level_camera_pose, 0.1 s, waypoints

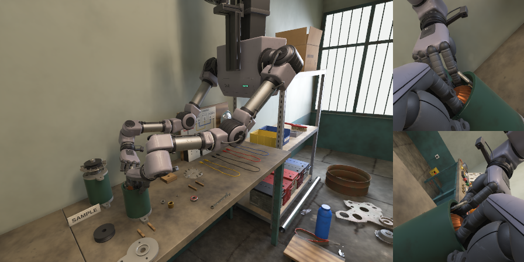R -307 422 719, -14 88 -46, 62 -28 -73, 0, tips 15 40 123, 21 53 125, 5 55 124, -12 43 56, -28 40 50. L -245 421 644, -30 95 11, 63 28 -72, 0, tips 15 -40 123, 21 -54 126, 5 -56 125, -12 -43 56, -28 -40 51. Base. Camera 556, -2 29 96, 100 6 0
R423606430486588454562472427000t500500500i500500500m500500500r500500500l500500500 L439605411470595511563528428000t500500500i500500500m500500500r500500500l500500500 B500500500

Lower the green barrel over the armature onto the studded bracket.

R423607430486588454561471426002t500499500i500501500m500501500l500499501 L438607411471595511564528428002t500502500i500499500m500499500l500501500
